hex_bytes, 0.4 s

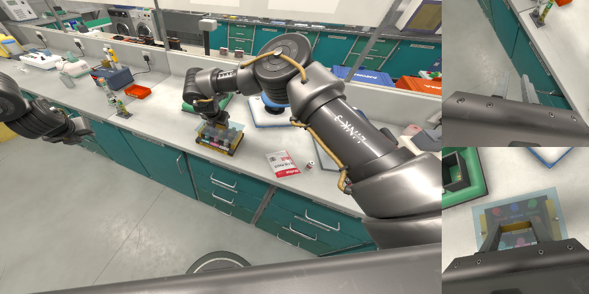R -3 469 546, 22 86 46, 90 0 -44, 59. L -494 402 404, -26 80 54, 90 0 43, 26. Base. Camera 578, 0 76 65, 100 0 0

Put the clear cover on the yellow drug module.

7C28008728008008008BE800800800800800800C46800800800
